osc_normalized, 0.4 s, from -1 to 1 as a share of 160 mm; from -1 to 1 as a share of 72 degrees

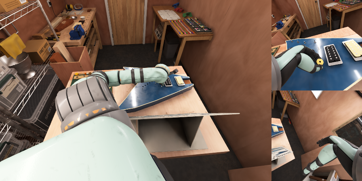R 341 38 573, 0 0 -100, 100 0 0, 81, tips 13 -10 103, 18 89 104, 3 90 105. L 435 441 75, 41 -19 -89, -10 -98 16, 11, tips 11 -27 104, 20 -53 106, 5 -48 104. Base. Head 60 49. Camera 32 70 605, 32 57 -75, 87 -50 0

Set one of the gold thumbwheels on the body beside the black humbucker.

[0.000, 0.000, 0.000, 0.000, 0.000, 0.000, -1.00, 0.000, 0.000, 0.000, 0.000, 0.000, 0.000, 0.000, 0.000, 0.000, -0.005, -0.001, -0.015, -0.020, -0.016, 0.000, 1.00, 0.000, 0.000, 0.000, 0.000, 0.000, 0.000, 0.000, 0.000, 0.000, 0.000, 0.000, 0.000, 0.000, 0.000]
